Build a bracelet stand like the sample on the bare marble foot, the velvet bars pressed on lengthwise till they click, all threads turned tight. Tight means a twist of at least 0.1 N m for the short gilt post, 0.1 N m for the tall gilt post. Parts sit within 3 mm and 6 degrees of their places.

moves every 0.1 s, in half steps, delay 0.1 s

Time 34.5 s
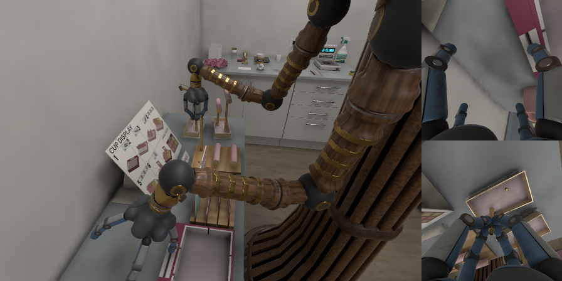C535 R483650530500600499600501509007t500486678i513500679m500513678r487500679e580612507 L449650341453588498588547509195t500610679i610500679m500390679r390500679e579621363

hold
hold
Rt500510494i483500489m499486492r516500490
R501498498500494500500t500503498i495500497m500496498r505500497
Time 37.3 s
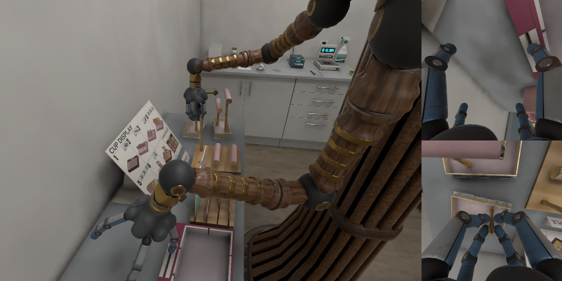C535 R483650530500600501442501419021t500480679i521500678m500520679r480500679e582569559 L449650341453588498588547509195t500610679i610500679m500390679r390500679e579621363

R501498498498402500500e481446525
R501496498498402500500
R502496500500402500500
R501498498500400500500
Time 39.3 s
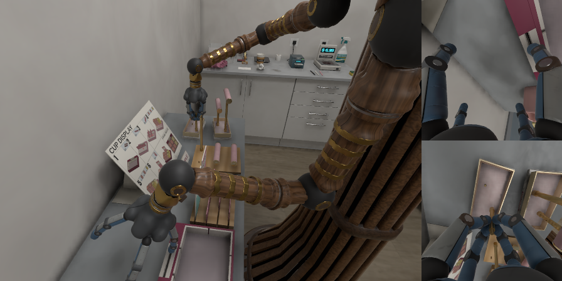C535 R483650530500600500577500436008t500486679i515499679m500514679r487500679e574546568 L449650341453588498588547509195t500610679i610500679m500390679r390500679e579621363

R503498497500562500500r517499490
R503496497500582500500t500511494i484500491m500483490r517499490
R503496497500592500500t500513493i482500489m500482489r519499488e513540486
R503496497500598500500t500515491i479500487m500478486r523499485
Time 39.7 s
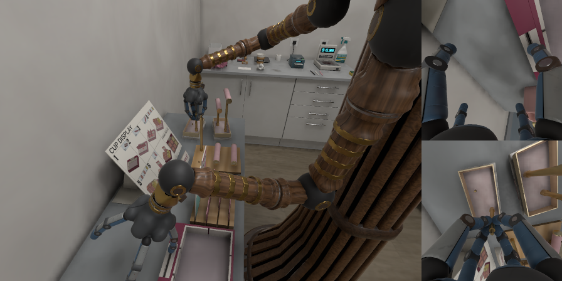C535 R483650530500600500535500406007t500487679i515500678m500514678r487500679e577552567 L449650341453588498588547509195t500610679i610500679m500390679r390500679e579621363

R503498497500600500500
R503496495500600500500
R503496495500600500500e508546475
R501496496500602500500
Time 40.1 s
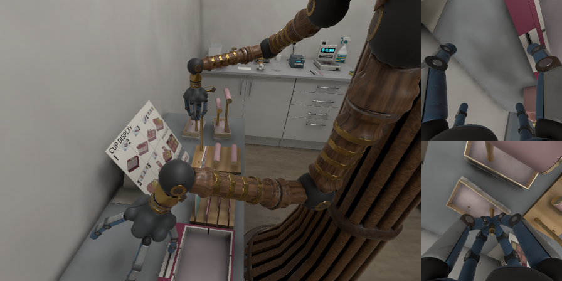C535 R483650530499600500460500408007t500487678i514500678m500513678r488500679e581563562 L449650341453588498588547509195t500610679i610500679m500390679r390500679e579621363

R501496496500604500500
R503496495500604500500
R501496496500604500500e504552464
R501496496500604500500
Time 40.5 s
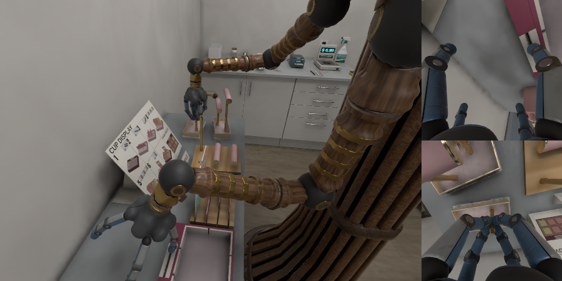C535 R483650530500600500406500465007t500487678i514500678m500514678r488500679e584575555 L449650341453588498588547509195t500610679i610500679m500390679r390500679e579620363

R501496496500602500500
R501496496500602500500e499552453
R501496496500604500500
R499496496500604500500
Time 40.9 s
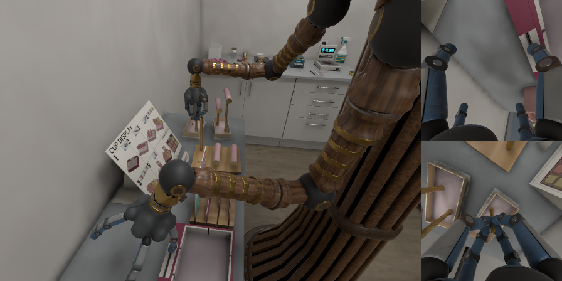C535 R483650530500600500409500542007t500487678i514500678m500514678r488500679e586587546 L449650341453588498588547509195t500610679i610500679m500390679r390500679e579621363

R499496496502604500500e493548446
R499496496502604501500
R499496496502602501500e490542443
R499496496500602500500
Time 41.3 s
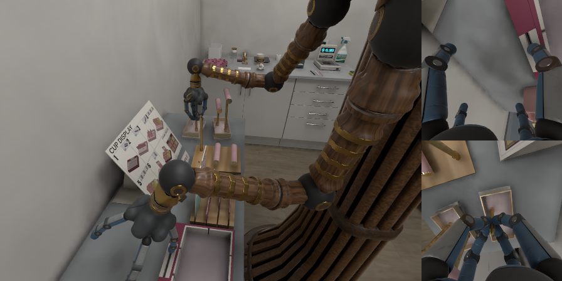C535 R483650530500600500468500595007t500487678i514500678m500514678r488500679e586598533 L450650341453588498588547509195t500610679i610500679m500390679r390500679e579621363

R499496496500604500500e484534444
R499496496502604501500
R500496498502604501500e483528449
R500496498502604500500
